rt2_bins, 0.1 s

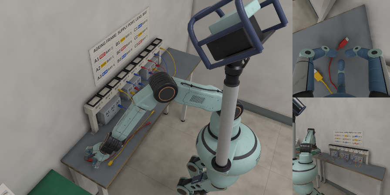R 500 425 40, 54 7 -84, 53 -81 27, 21, tips 0 -19 133, 16 9 133, -16 10 132. Base. Camera -101 924 1178, 36 -63 -69, -87 -49 0

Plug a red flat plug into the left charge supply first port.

0 129 128 127 128 128 135 216 128 128 128 128 128 128 128 128 128 128 128 128
